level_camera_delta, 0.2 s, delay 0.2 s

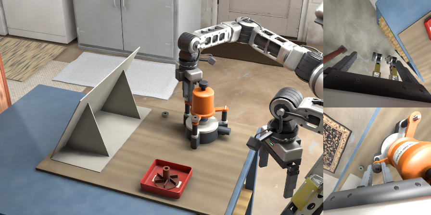R 84 822 1413, 0 100 0, 44 0 -90, 25. L 267 729 856, 0 100 0, -31 0 95, 110. Base. Camera 963, -1 52 85, 100 1 0

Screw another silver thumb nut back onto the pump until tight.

R500500500500555500475 B500500500
